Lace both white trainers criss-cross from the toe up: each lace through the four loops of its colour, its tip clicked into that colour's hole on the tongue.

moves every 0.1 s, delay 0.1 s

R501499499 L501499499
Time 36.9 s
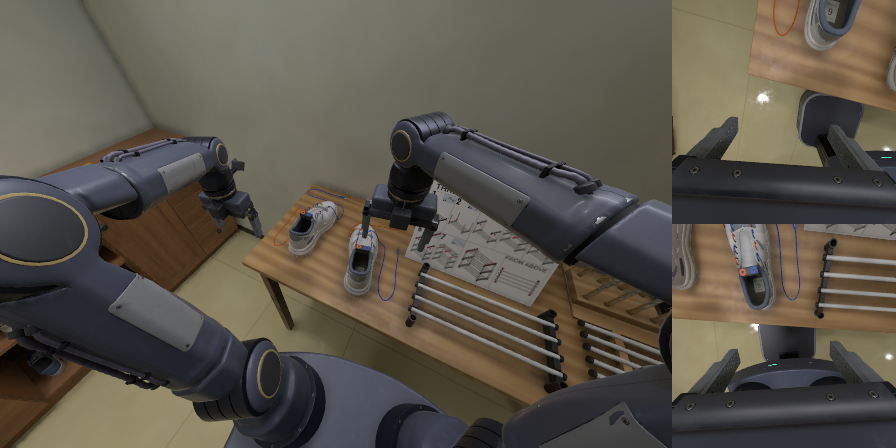C548 R527598323500600500595500470110e562535253 L429619349500600500595500470110e427537274 E518547

R501497499 L501497499
R501493499e500493500 L501492499e500493500
R500489498e500489500 L500489499e500489500
R500491498e500490500 L500491499e500490500
hold
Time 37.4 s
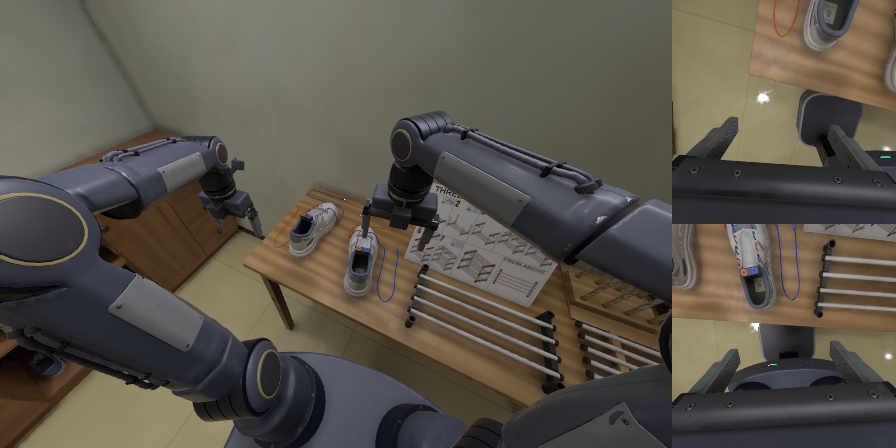C548 R527598323500600500595500470110e562535253 L429619349500600500595500470110e427537274 E518547

hold
hold
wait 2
B503505503
B509513509
B516524516
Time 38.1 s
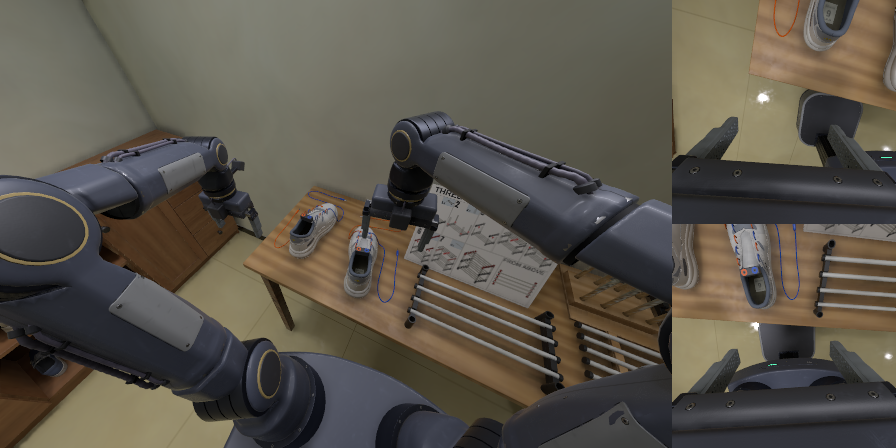C548 R526598323500600500595500470110e561535254 L429618349500600500595500470110e427537274 E518547

L498501501 B522533522
B527541527
B532548532
B535554536
B536556538
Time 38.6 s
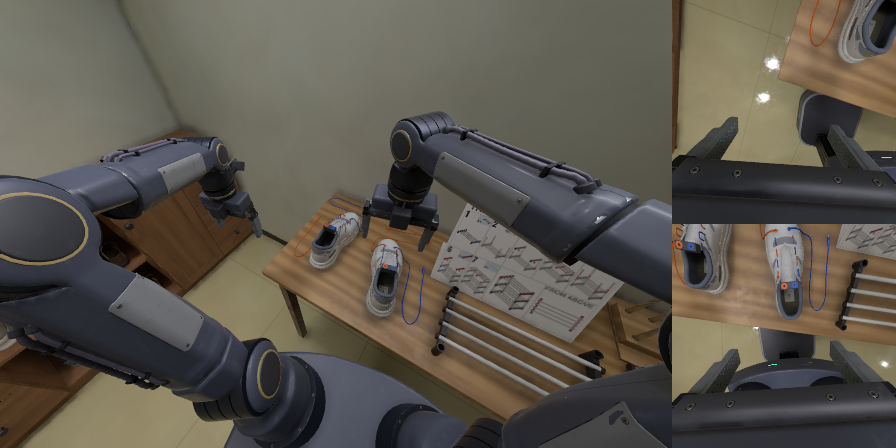C548 R526598323500600500595500470110e561535254 L429618349500600500595500470110e427537274 E518547

B536558539
B537558539
B537557538
B534552535
B530547532
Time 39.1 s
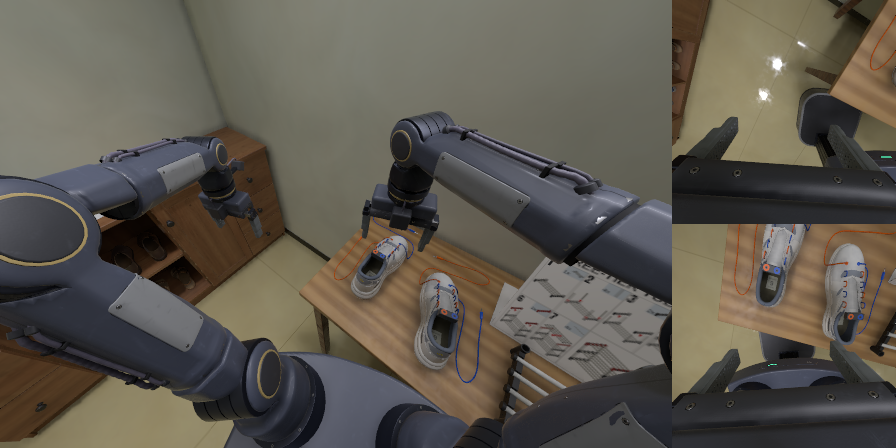C548 R527598323500600500595500470110e562534253 L429619349500600500595500470110e428537273 E518547

B526540527
B521531521
B515522514
B508512508
hold
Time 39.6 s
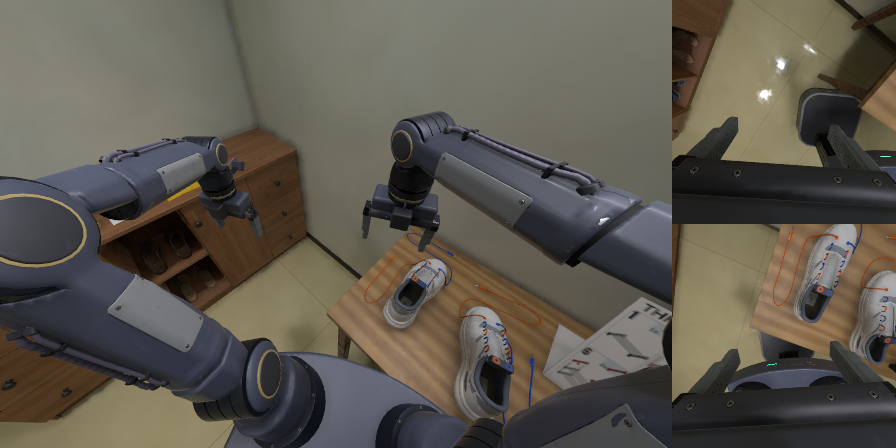C548 R527598322500600500595500470110e563534252 L429619348500600500595500470110e428537273 E518547

hold
hold
hold
hold
hold
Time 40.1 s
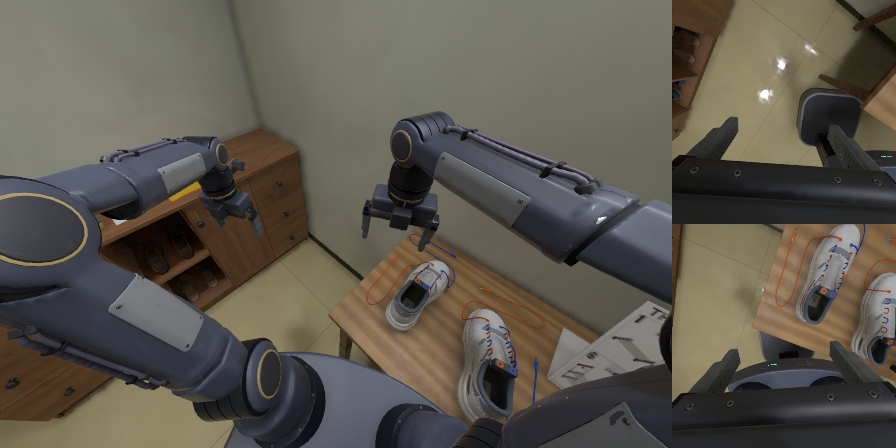C548 R527598323500600500595500470110e562535253 L429619349500600500595500470110e427537274 E518547

hold
E498500
E482501
E458503
E436505
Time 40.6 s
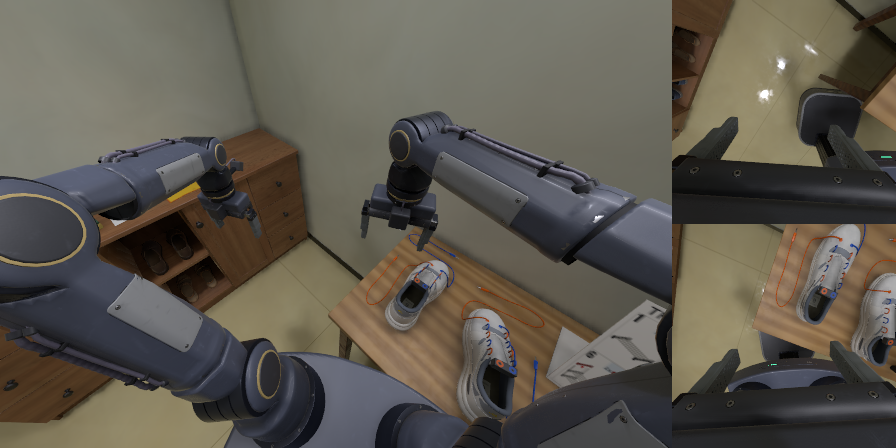C548 R525598323500600500596500471110e561535254 L427619348500600500596500471110e427537273 E517547

E431506
E448504
hold
hold
hold
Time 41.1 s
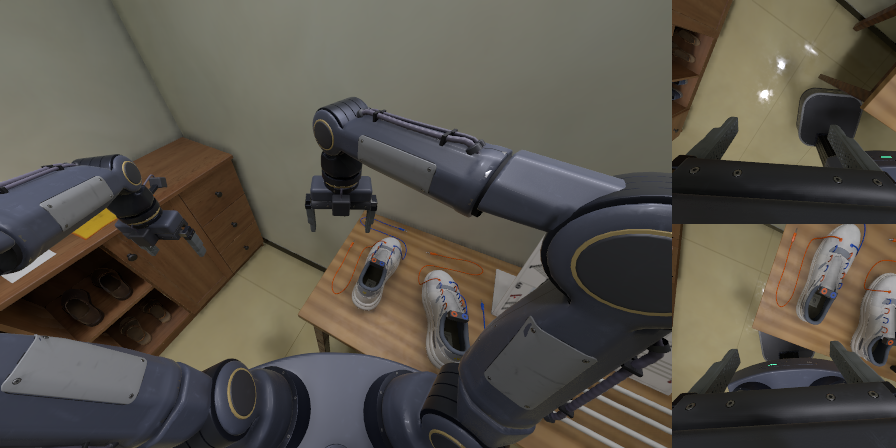C549 R497597328500600500600500499110e551534271 L396618324500600500600500499110e416536252 E501549

hold
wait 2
R502502500500501500460 L508501503500501500460
R504504500 L517504507501502500460
R507508501500502500500 L530508514502504499460
R509510502500503500500 L540510519502505499500
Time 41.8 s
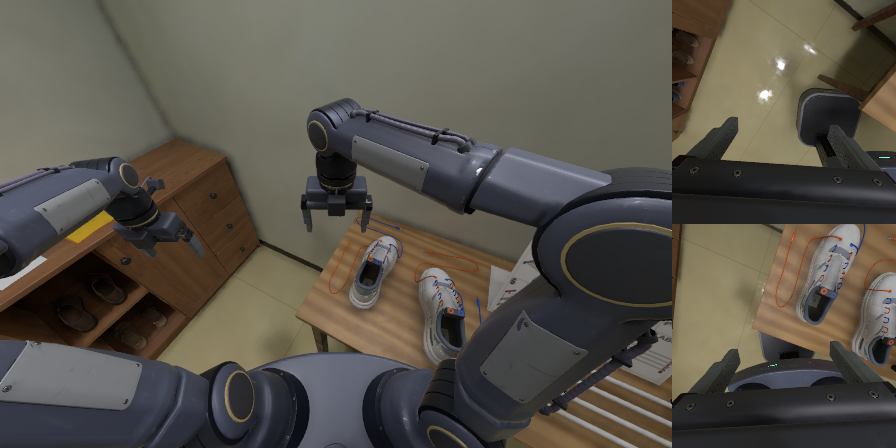C549 R496598328500600500600500499105e551534272 L398619325500600500600500499109e416536252 E500549

R510512502500504500500 L546511522502505499460
R511513503500504500500 L550513524502505499460
R511513502500504500500 L551513524503506499464
R511513503500504500500 L550513524503506499500
R511514503501504500500 L551513525503507499500
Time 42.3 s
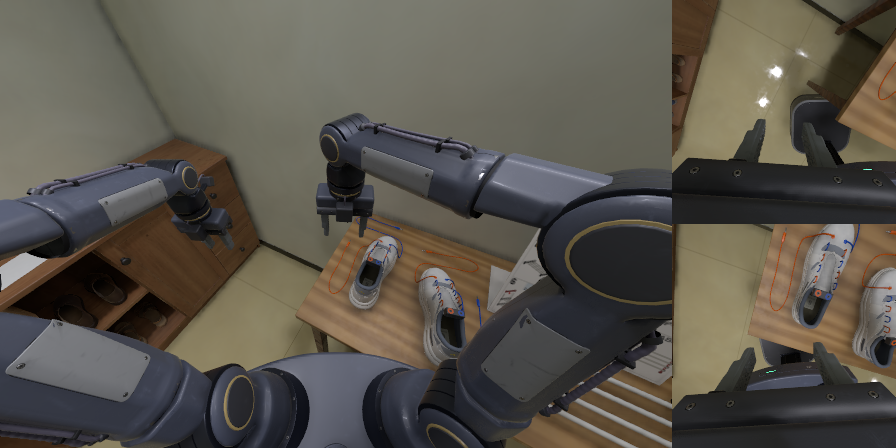C549 R501605330500600499600500493070e552534272 L421625336502600504599498490037e415538261 E500549

R511513503501504500500 L549513525503506499500
R510513502500504500500 L551513525503506499500
R510513502500504500500 L550513525503506499500
R510513503500504500500 L549512524503506499500
R511513503500504500500 L550512524503506499500
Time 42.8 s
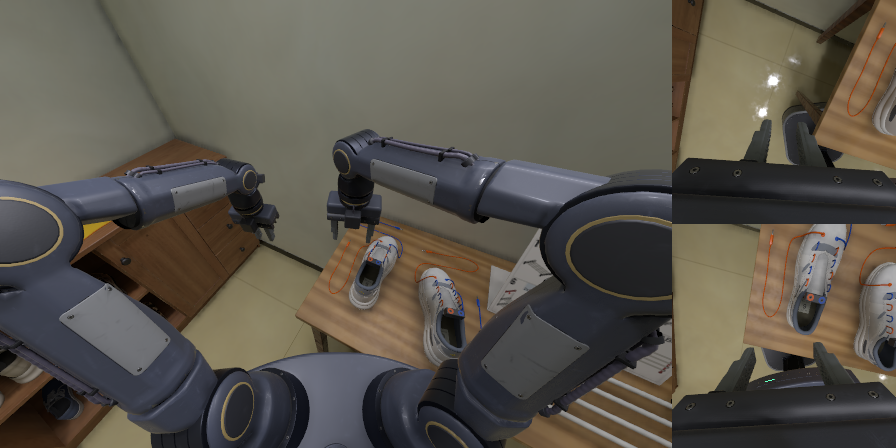C549 R506612332500600500599500486070e554534273 L447633350504600508598498479030e418541279 E500549

R511514503500504500500 L551513525503506499500
R510514503500504500500 L550513525503506499500
R510513502500505500500 L550513524503506499500
R510513503500505500500 L550513524503506499500
R510513503500504500500 L550513525504506499500
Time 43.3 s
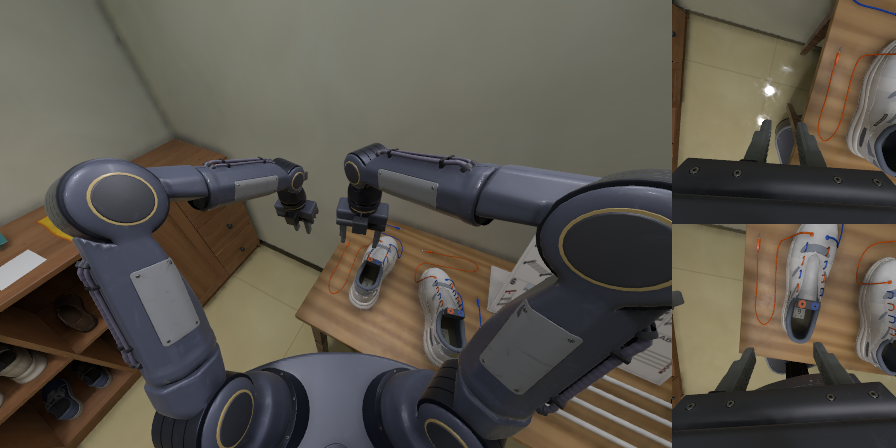C549 R511619334500600499598500478070e554535274 L472640363506599512595498468030e429548297 E500549

R510513503501504500500 L549513525504506499500
R510513502501504500500 L549513524504506499500
R510513502500504500500 L547513523503506500500
R510513503500504500500 L543515521503505500500
R510514503500504500500 L538519519503505500500
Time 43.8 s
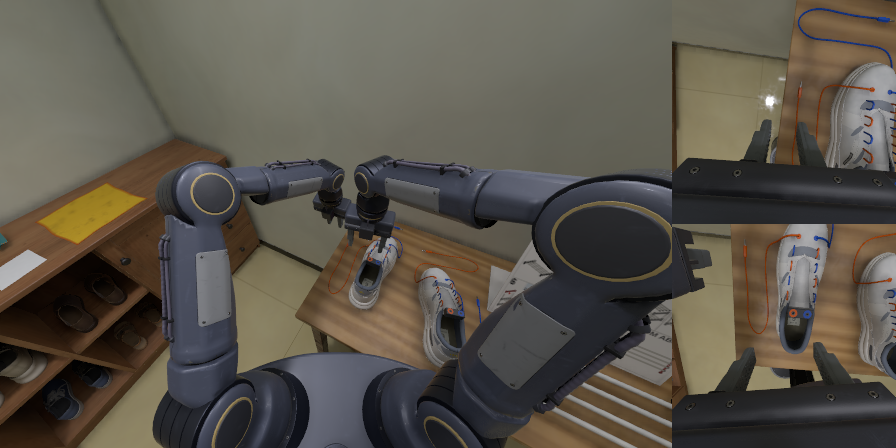C549 R516626336500600500596500471070e554535275 L497647376508598516591499458030e446559311 E500549

R509513503500504500500 L524525512
R509513503500504500500 L513531506
R509513503500504500500 L504536502501500499500e504520513
R509513502501504500500 L500538500
R509512502501504500500 L498537499
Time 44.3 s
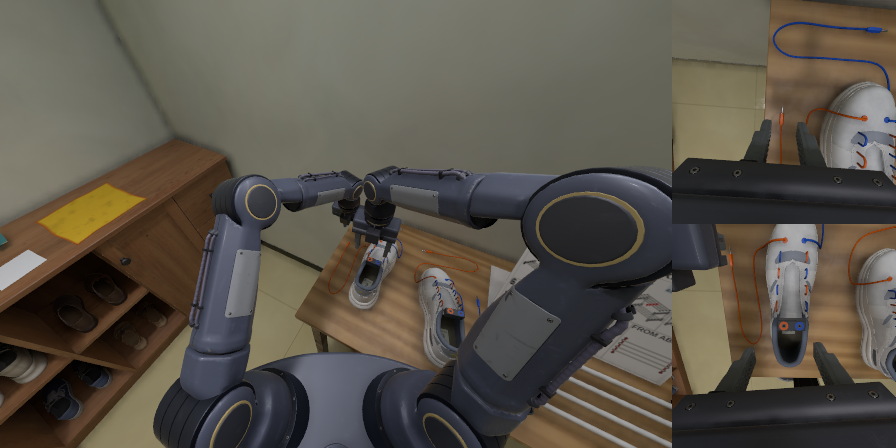C549 R521634338500600499593500464070e554536278 L509661382509598518589500454030e456570319 E500549

R509511502500504500500 L499534499
R507509502 L500525499
R504506501500501500500 L499516499
L499507499
R500500499 L499502499
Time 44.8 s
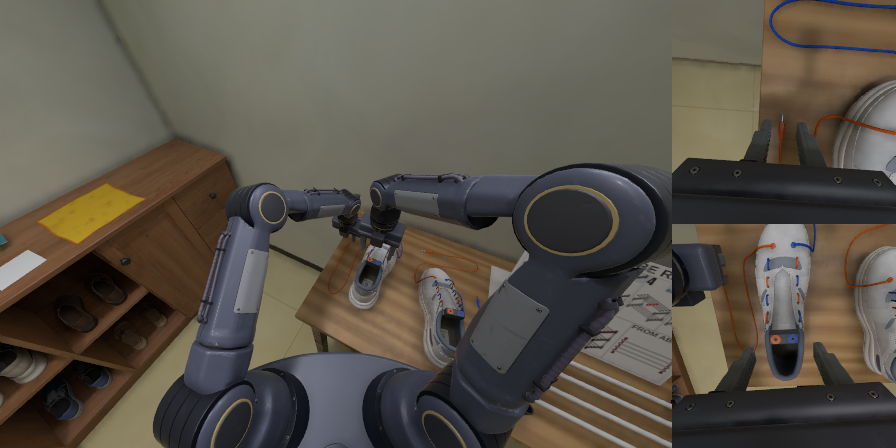C549 R525639339500600500591500459070e554537280 L509677382510598518589500454030e458577323 E500549

L500499499
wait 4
R499499498 L499498498
hold
hold
hold
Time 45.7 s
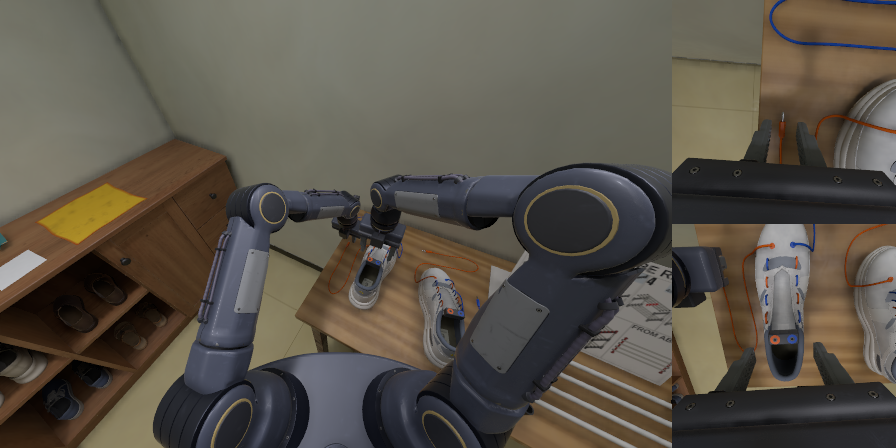C549 R525639339500600500591500459070e554537280 L509677382510598518589500454030e458577323 E500549

hold
Le493507505
Le487511507
Le484514509
Le484514508
Le485514508
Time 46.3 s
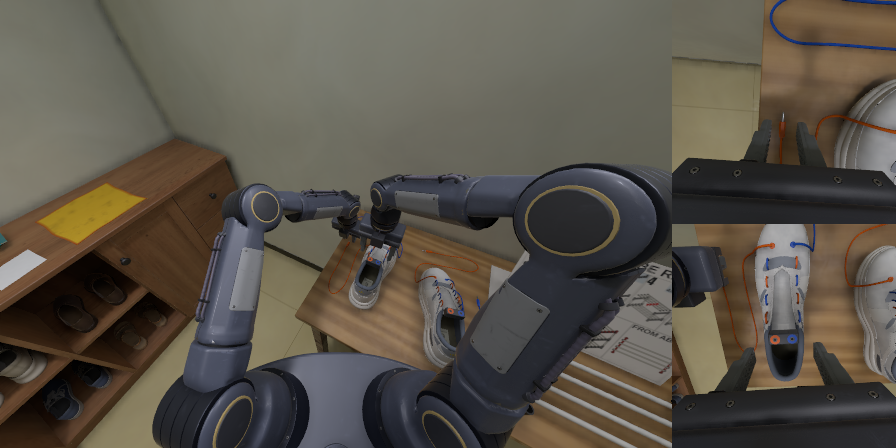C549 R525639339500600500591500459070e554537280 L509677382510598518589500454030e453580325 E500549

L500500499
hold
R500499499
hold
hold
hold
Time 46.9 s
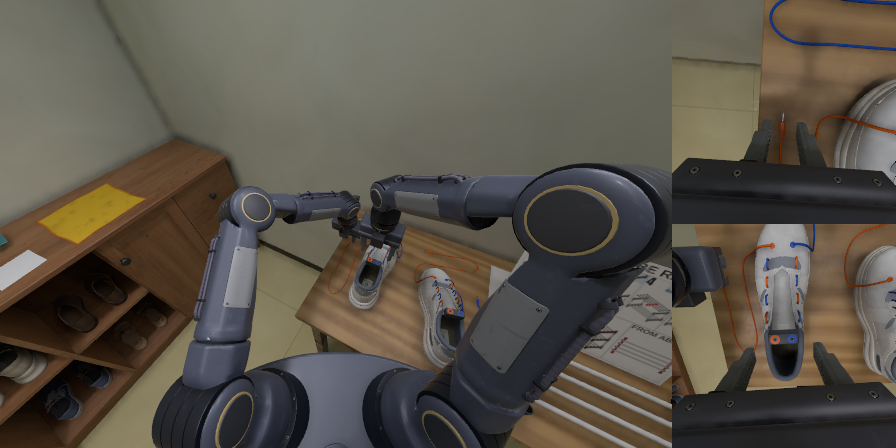C549 R525639339500600500591500459070e554537280 L509678382510598518589500454030e449584327 E500549

Re506503503
Re514505506
Re519507508
Re519507508
Re519508508
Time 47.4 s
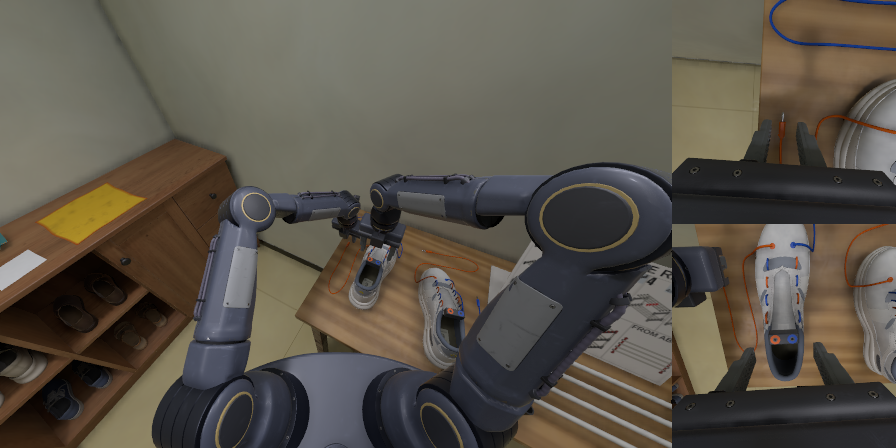C549 R525639339500600500591500459070e559539282 L509677382510598518589500454030e449584326 E500549

Re518508509
Re518509509
Re518510510
Re518511510
Re518512510
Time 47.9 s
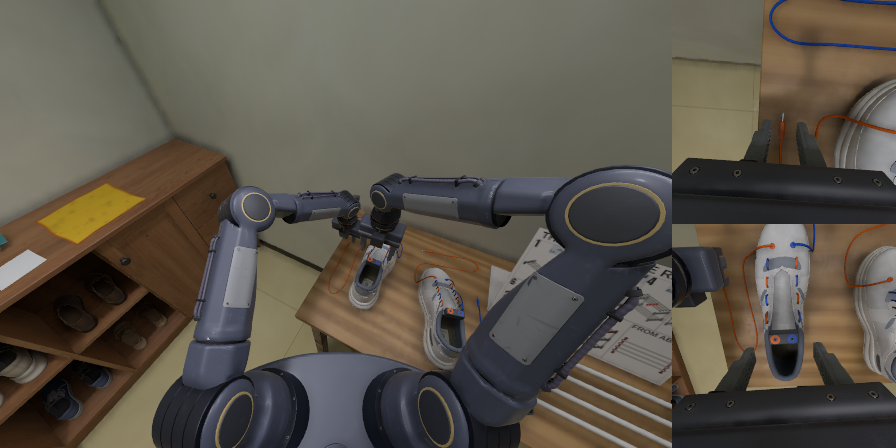C549 R525639339500600500591500459070e569543286 L509677382510598518589500454030e449584326 E500549

Re519513511
Re519515512
Re519516512
Re519518513
Re518519513
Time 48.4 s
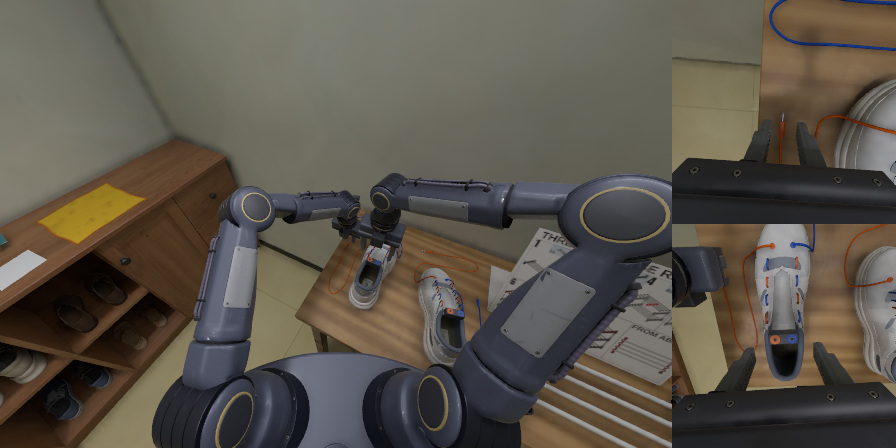C549 R525639339500600500591500459070e578549291 L509677382510598518589500454030e449584326 E500549

hold
hold
hold
L497502496500501500487
L495506493
